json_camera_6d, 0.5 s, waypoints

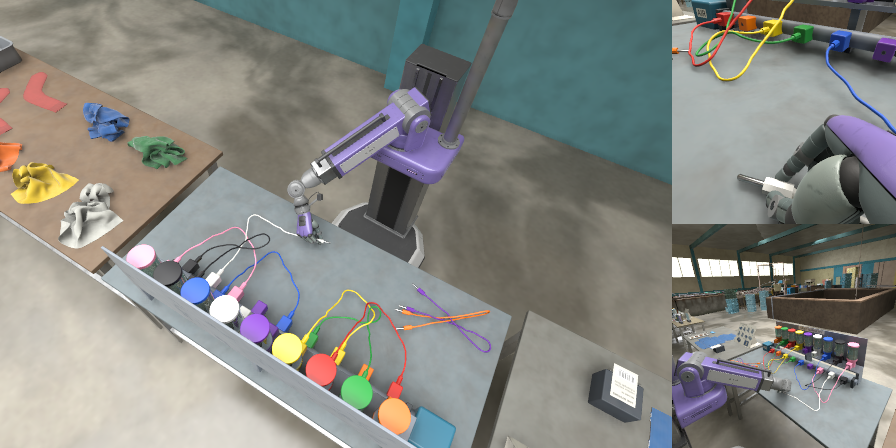R -67 63 1521, 51 55 66, -24 83 -50, 0, tips 16 40 120, 16 64 122, 6 34 82, -8 30 74, -17 31 64. Base. Camera 1309, 6 -56 -83
{"arm": {"position": [-0.067, 0.063, 1.521], "rotation": [0.823, -0.100, -0.559, -0.239, 0.832, -0.501], "gripper": 0.000, "thumb": [0.016, 0.040, 0.120], "index": [0.016, 0.064, 0.122], "middle": [0.006, 0.034, 0.082], "ring": [-0.008, 0.030, 0.074], "little": [-0.017, 0.031, 0.064]}, "base": [0.000, 0.000, 0.000]}

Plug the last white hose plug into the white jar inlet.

{"arm": {"position": [-0.068, 0.050, 1.498], "rotation": [0.826, -0.086, -0.557, -0.245, 0.835, -0.492], "gripper": 0.001, "thumb": [0.018, 0.058, 0.112], "index": [0.019, 0.043, 0.116], "middle": [0.006, 0.032, 0.075], "ring": [-0.008, 0.028, 0.066], "little": [-0.016, 0.030, 0.058]}, "base": [0.000, 0.000, 0.000]}
